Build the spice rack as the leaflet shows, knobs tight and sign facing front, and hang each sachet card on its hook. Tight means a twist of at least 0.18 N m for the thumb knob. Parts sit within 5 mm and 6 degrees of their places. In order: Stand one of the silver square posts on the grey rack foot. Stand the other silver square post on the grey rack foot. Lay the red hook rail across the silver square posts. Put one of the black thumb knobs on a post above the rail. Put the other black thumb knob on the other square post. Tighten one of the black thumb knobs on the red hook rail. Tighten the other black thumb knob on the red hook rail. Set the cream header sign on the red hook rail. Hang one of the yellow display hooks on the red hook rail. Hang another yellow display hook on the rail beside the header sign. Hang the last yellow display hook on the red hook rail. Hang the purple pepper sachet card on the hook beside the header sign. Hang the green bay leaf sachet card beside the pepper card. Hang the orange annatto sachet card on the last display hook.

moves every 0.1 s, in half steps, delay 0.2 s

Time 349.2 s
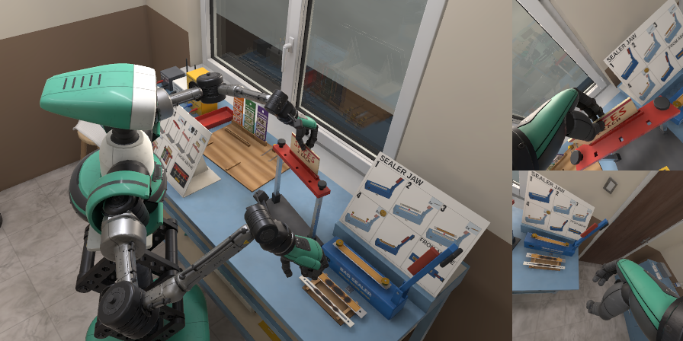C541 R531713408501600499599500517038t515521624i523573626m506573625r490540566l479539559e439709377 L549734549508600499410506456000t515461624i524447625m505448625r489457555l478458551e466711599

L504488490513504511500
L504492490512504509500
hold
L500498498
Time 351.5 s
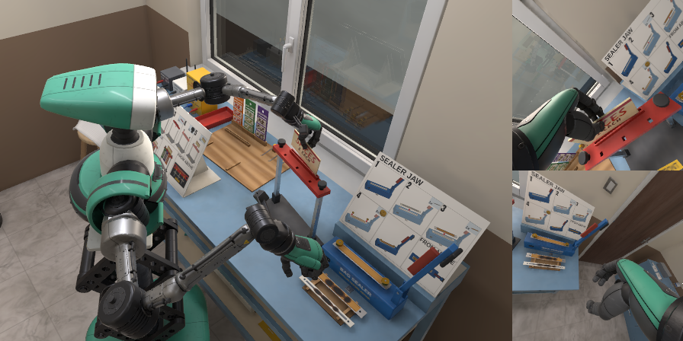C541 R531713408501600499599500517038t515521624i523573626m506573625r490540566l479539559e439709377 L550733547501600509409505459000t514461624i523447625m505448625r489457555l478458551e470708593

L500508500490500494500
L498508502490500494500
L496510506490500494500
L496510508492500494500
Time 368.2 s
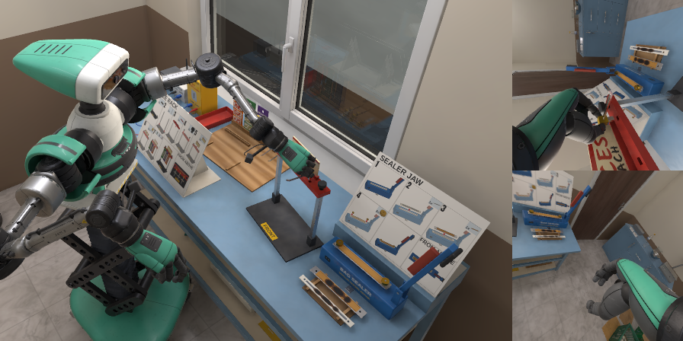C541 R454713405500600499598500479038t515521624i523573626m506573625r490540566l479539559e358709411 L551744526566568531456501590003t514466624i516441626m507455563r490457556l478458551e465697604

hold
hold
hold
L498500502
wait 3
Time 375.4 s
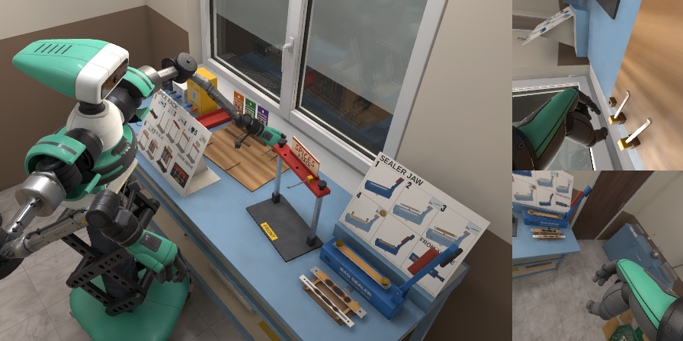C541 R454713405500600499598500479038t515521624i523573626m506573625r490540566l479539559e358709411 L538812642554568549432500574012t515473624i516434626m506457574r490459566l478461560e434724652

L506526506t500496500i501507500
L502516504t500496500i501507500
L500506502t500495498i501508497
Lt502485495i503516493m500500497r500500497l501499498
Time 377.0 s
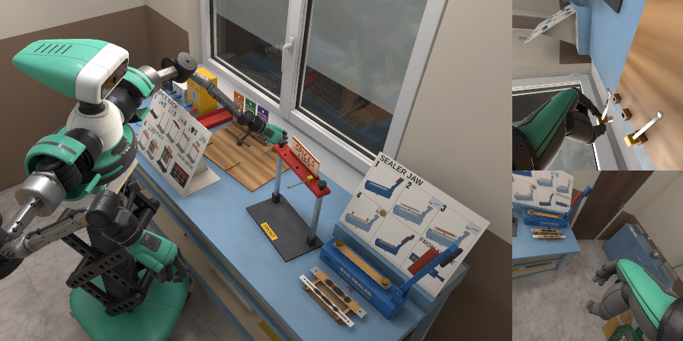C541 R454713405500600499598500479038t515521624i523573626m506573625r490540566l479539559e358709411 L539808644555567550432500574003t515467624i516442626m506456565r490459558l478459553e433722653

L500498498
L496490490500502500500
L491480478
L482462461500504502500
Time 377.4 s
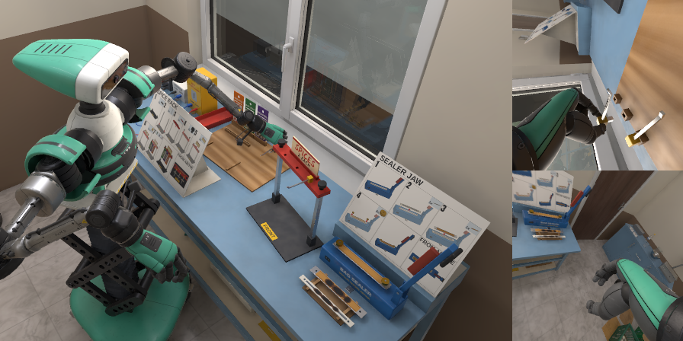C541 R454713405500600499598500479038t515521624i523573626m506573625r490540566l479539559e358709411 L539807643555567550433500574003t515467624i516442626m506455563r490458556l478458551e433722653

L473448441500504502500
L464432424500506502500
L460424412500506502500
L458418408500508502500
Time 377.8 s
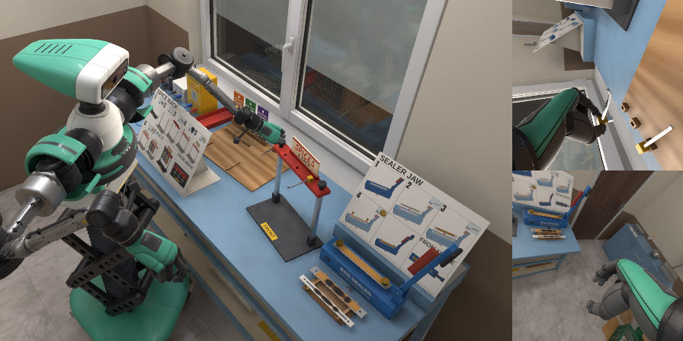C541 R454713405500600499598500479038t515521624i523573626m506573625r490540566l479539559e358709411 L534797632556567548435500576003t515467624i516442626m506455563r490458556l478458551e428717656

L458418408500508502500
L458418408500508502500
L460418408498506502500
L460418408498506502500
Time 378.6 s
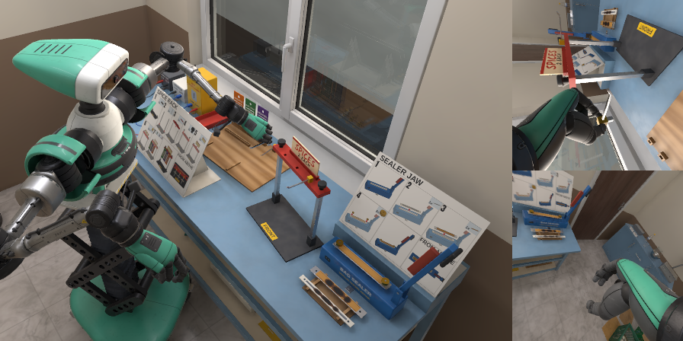C541 R454713405500600499598500479038t515521624i523573626m506573625r490540566l479539559e358709411 L517764595560569542443499582003t515467624i516442626m506455563r490458556l478458551e423714659

L462418408500506502500e549466476
Re498498500 L474424409500508502500e557458467
L490438412500508502500e562458457
L522452417500506500500
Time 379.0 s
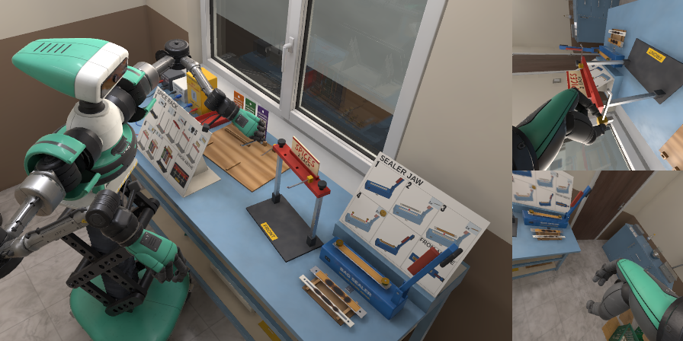C541 R454713405500600499598500479038t515521624i523573626m506573625r490540566l479539559e357708411 L510747576561569539447499585003t515467624i516442626m506455563r490458556l478458551e432707654

L552468420498506500500
L582482422498508502500
L597494425498508502500t504476491m500500499r500499500e569476423
L601500431498508500500e562482419
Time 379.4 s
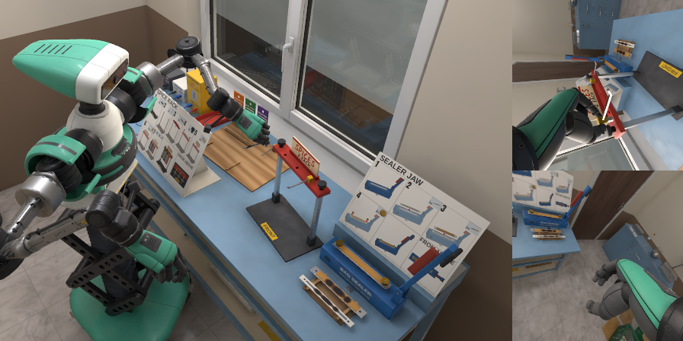C541 R454713404500600499598500479038t515521624i523573626m506573625r490540566l479539559e358709411 L519740559562569536451499587003t515467624i516442626m506455563r490458556l478458551e446700642

L593506438e553490423
L574514453500506498500
L552518466
L529518485498504498500
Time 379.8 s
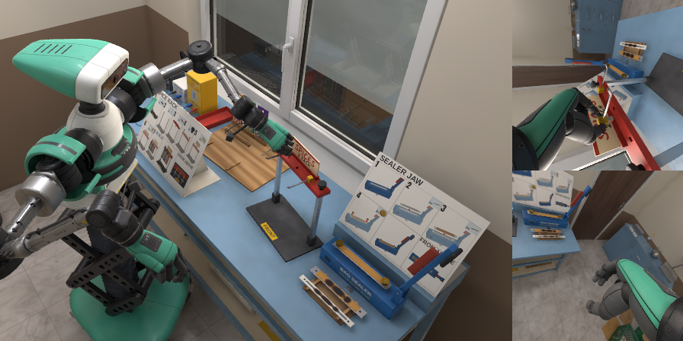C541 R454713404500600499598500479038t515521624i523573626m506573625r490540566l479539559e358709411 L537741546563570534454498589003t515467624i516442626m506455563r490457556l478458551e457697626

L512516495
hold
L500504502
hold
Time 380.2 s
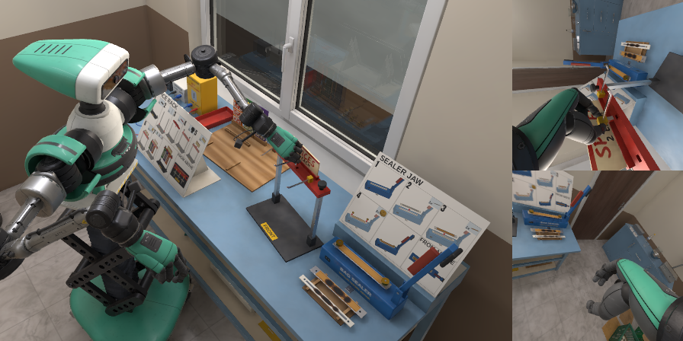C541 R454713405500600499598500479038t515521624i523573626m506573625r490540566l479539559e358709411 L541745544564570532456499590003t515467624i516442626m506455563r490457556l478458551e459699623

hold
hold
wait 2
L500500500502498500500
L502504498502496500500
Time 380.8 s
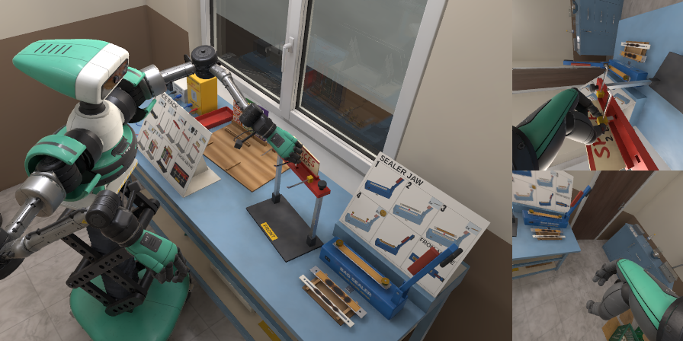C541 R454713405500600499598500479038t515521624i523573626m506573625r490540566l479539559e358709411 L541745544564570532456499590003t515467624i516442626m506455563r490457556l478458551e459699623

L504506496502494498500
L504510498502494496500
L502510498
L500512500502496498500
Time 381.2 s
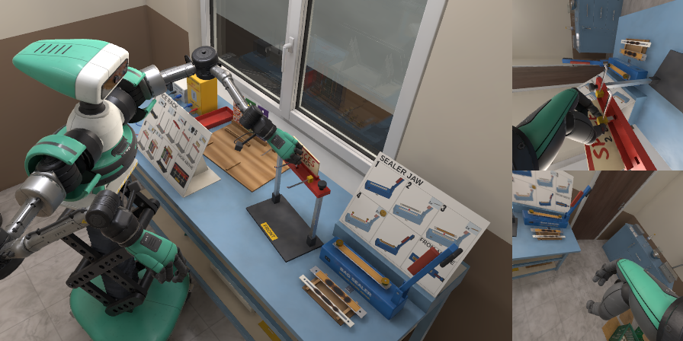C541 R454713404500600499598500479038t515521624i523573626m506573625r490540566l479539559e358709411 L542746543564568535453499588003t515467624i516442626m506455563r490457556l478458551e460699621

L500510500
L498510500
L500510500
L500510500
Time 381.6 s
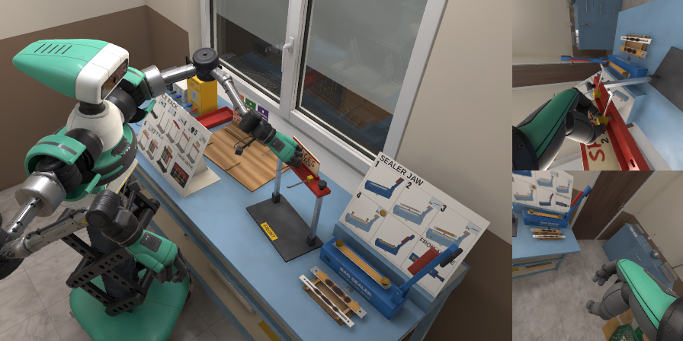C541 R454713404500600499598500479038t515521624i523573626m506573625r490540566l479539559e358709411 L542748543564567537451498587003t516467624i516442626m506455563r490457556l478458551e461700621

L500512500
L498512500
L500508500
L500504502
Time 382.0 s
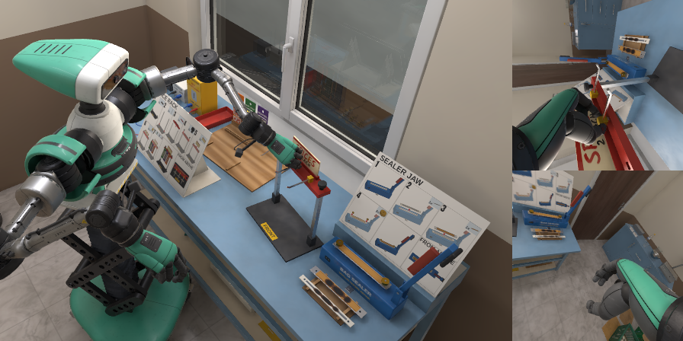C541 R454713405500600499598500479038t515521624i523573626m506573625r490540566l479539559e358709411 L542751543564567537451498587003t515467624i516442626m506455563r490457556l478458551e461702620

L500502502
hold
L500502500
hold
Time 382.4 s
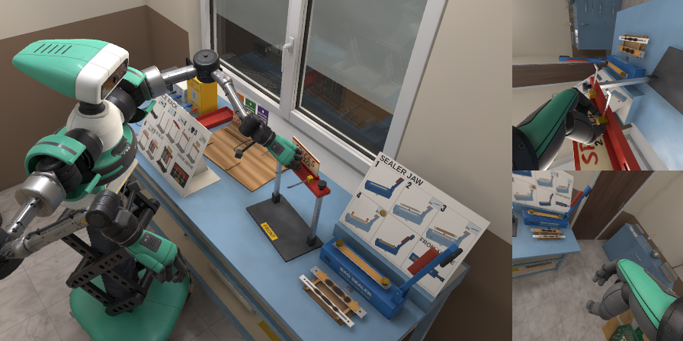C541 R454713404500600499598500479038t515521624i523573626m506573625r490540566l479539559e358709411 L542751543564567537451498587003t515467624i516442626m506455563r490457556l478458551e461702621

hold
Lt504477491i505524489
L500500502t502489497i502512496
L500498502t500501500i500499500
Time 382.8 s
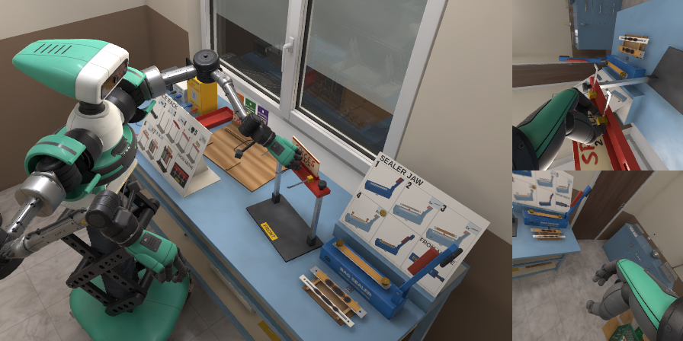C541 R454713405500600499598500479038t515521624i523573626m506573625r490540566l479539559e358709411 L542751543564567537451498587003t515467624i516442626m506455563r490457556l478458551e461702620

L500496500
L500494500t500502500i500499500
L498490498t500502500i500499500
L494484498t500503500i499497500
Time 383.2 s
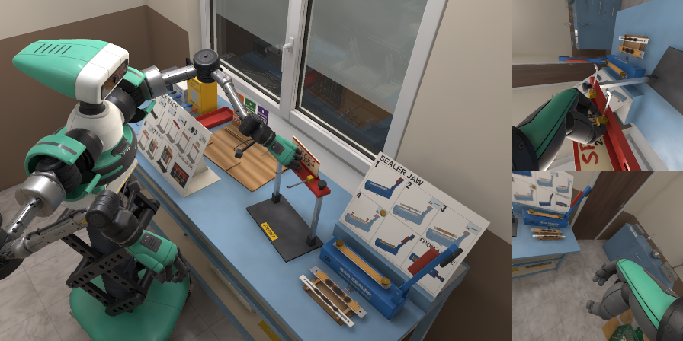C541 R454713404500600499598500479038t515521624i523573626m506573625r490540566l479539559e358709411 L542751543564567537451498587006t515469624i516440626m506455563r490457556l478458551e461702621

L484474501t500508500i499491499m500500502r500501502l500501501
L476462509t500506500i499492499m500501507r500502506l501502505e487478517
L463448528500498500500t500503500i500495499m500501505r500501505l500502504
L450438548500496500500i500499500m500501508r500501503l501502506
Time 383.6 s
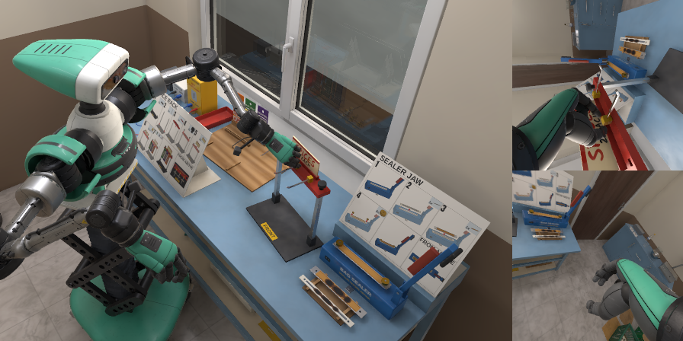C541 R454713404500600499598500479038t515521624i523573626m506573625r490540566l479539559e358709411 L539746544564567537451498587016t515475624i515433625m506456565r490458558l478459552e460699622

L439434569r500502503
L434434583500494500500m500500505r500502504l501500504
L438448591l500500502
L448468592500494502500m500500502
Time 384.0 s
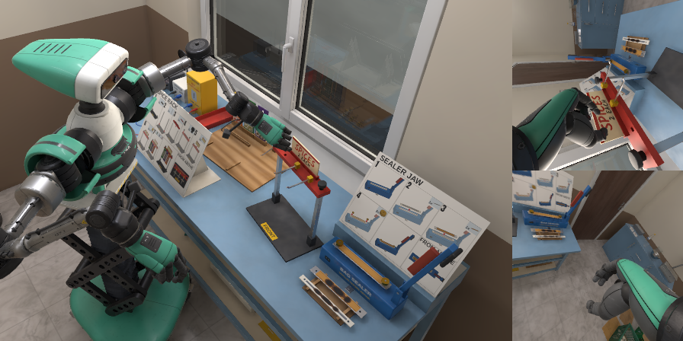C541 R454713404500600499598500479038t515521624i523573626m506573625r490540566l479539559e358709411 L528733556564567538449499586016t515475624i515431625m506457572r490461563l479461558e450696636

L466504592500494502500r500499501l500500501
L482538591500492502500r500499501
L498570592500492500500
L508586592500494500500
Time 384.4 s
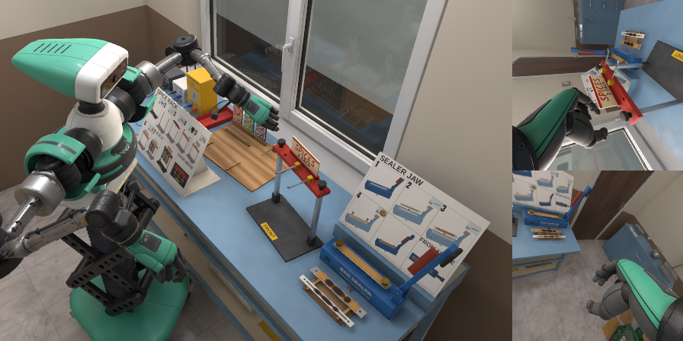C541 R454713405500600499598500479038t515521624i523573626m506573625r490540566l479539559e358709411 L520732575562567540446500584016t515475624i515431625m506457574r490460565l478461560e437702650

L510594592500494500500
L512594590500494500500
L510594590500494500500
L510594590500494500500
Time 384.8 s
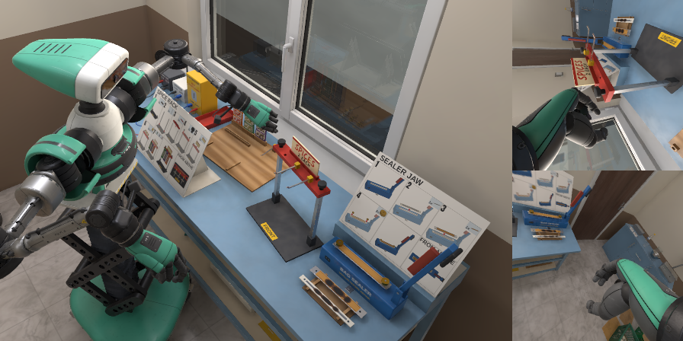C541 R454713405500600499598500479038t515521624i523573626m506573625r490540566l479539559e358709411 L522751593560568543442500582016t515475624i515431625m506457574r490460566l479461560e426711657

L510594592500494500500
L510592590500494500500
L510592590500494500500
L510592590500494500500
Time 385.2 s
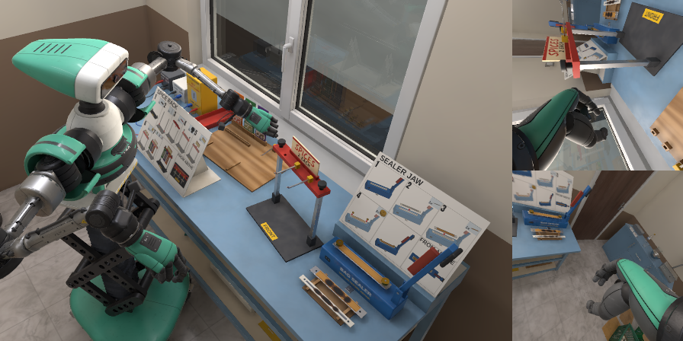C541 R454713405500600499598500479038t515521624i523573626m506573625r490540566l479539559e358709411 L524770612558568545439500579016t515475624i515431625m506457574r490460566l479461560e418715660

L510592590500494500500
L510592590500494498500
L512592590500494498500
L512590588500494498500
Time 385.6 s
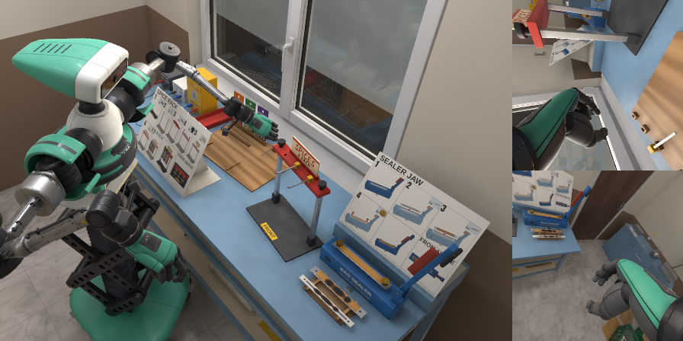C541 R454713405500600499598500479038t515521624i523573626m506573625r490540566l479539559e358709411 L526789630556568547436500577016t515475624i515431625m506457574r490460566l479461560e418716660

L510582580
L507572570500496500500
L506552550
L503532530
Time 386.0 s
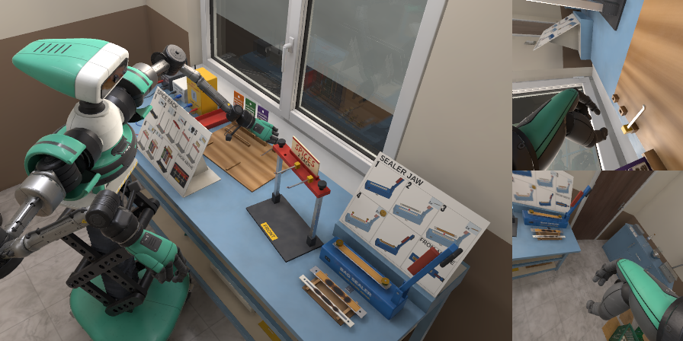C541 R454713405500600499598500479038t515521624i523573626m506573625r490540566l479539559e358709411 L528806647554568549433499575016t515475624i515431625m506457574r490460566l479461560e423718658

L501514514
hold
hold
hold
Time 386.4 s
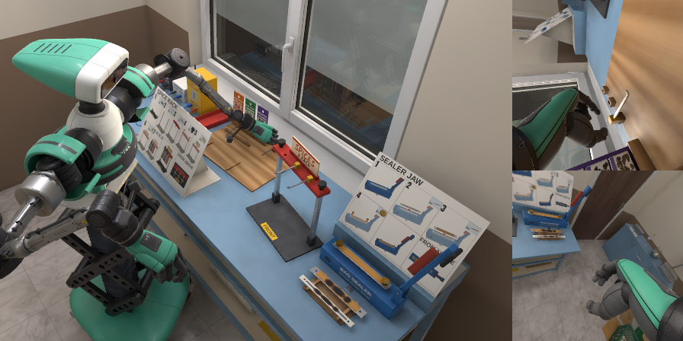C541 R454713405500600499598500479038t515521624i523573626m506573625r490540566l479539559e358709411 L528811651554568549433499574016t515475624i515431625m506457574r490460566l479461560e425720657

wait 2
L506512504t500498500i500502500
L512526505t500496500i500505500
L512534507t500496500
L512532507t500496500i500505500
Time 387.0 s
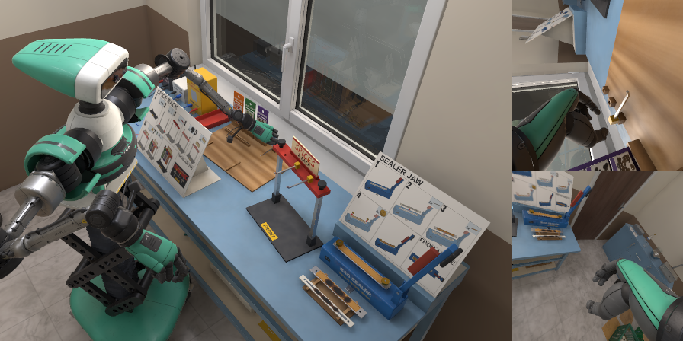C541 R454713405500600499598500479038t515521624i523573626m506573625r490540566l479539559e358709411 L529812651554568549433499574015t515474624i515432625m506457574r490460566l479461560e427722656

L508524508t500496500i501505500
L504514504498500498500i501505500
L502506502t500496500i501505500
L500502500t500501500i500505500
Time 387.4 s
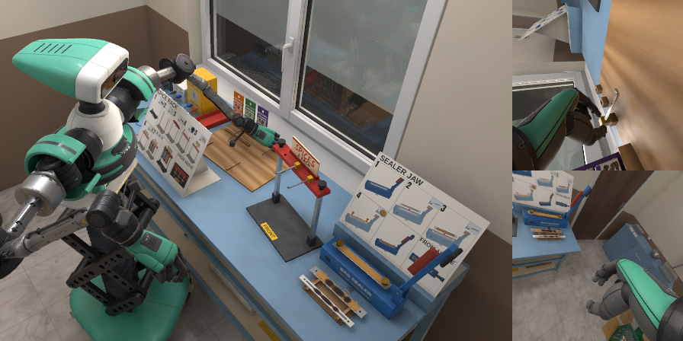C541 R454713405500600499598500479038t515521624i523573626m506573625r490540566l479539559e358709411 L531818653554568550433499574007t515470624i516438625m506457574r490460566l479461560e430725654

Lt500497499i500504499
Lt502487496i502513495m500500498r500500498l500500498
L500492502t503476492i504520491m500500497r500500497l501500497
L500482502t503474490i504522489
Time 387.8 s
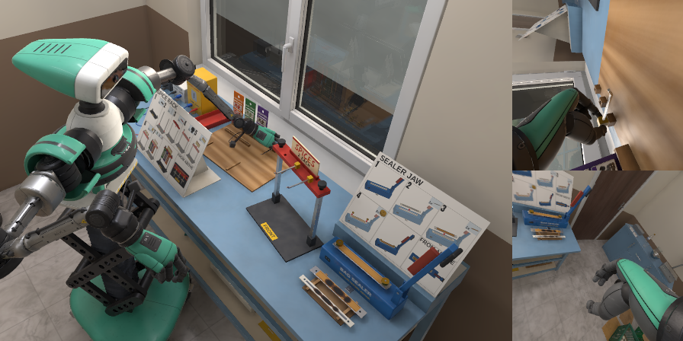C541 R454713405500600499598500479038t515521624i523573626m506573625r490540566l479539559e358709411 L531819653554568549433500574005t515470624i516442626m506457574r490460566l479461560e430725654

L500466502t503474490i504523489m500500497r500500497l501499497
L498458500m500500497r500500497
L498454500t503476491m500500497l500500498
L498460500m500500497r500500497l500500498
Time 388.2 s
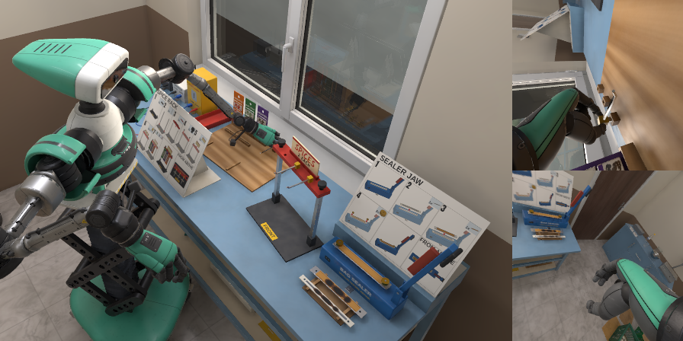C541 R454713405500600499598500479038t515521624i523573626m506573625r490540566l479539559e358709411 L532814653554568549433501574002t515467624i516442625m507457571r490460562l479460556e428723656

L500474500
L500490500m500500497r500499497l500499498
hold
Lm500500497l500499498
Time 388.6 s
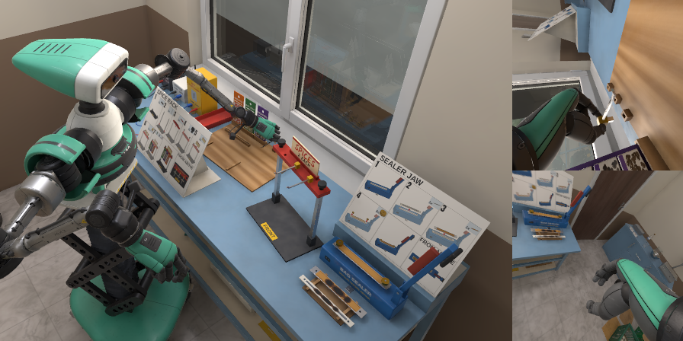C541 R454713405500600499598500479038t515521624i523573626m506573625r490540566l479539559e358709411 L531808653555568549433501574003t515467624i516442625m507456567r491460559l479460554e425720657

L500498498m500500497r499499499
L495490488
L493476476500500502500
L490456454500502502500m500499499r500499499l500499499
